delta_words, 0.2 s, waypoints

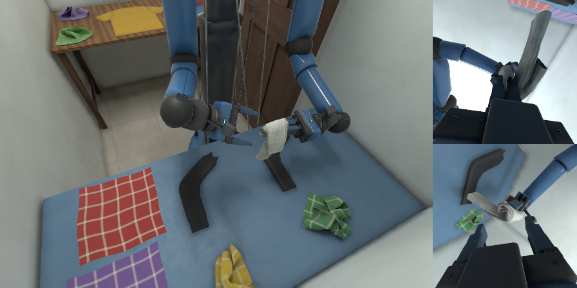R 106 447 399, 84 49 22, 21 -67 71, 73. L 197 485 432, -97 -9 -23, 23 7 -97, 9. Base. Camera 1444, 2 79 61, 100 -2 0

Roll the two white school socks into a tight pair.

R down 1 away 1 tipnear 5 ccw 3 tipleft 4 L down 6 away 1 tipnear 1 tipright 1 close 4 B500500500
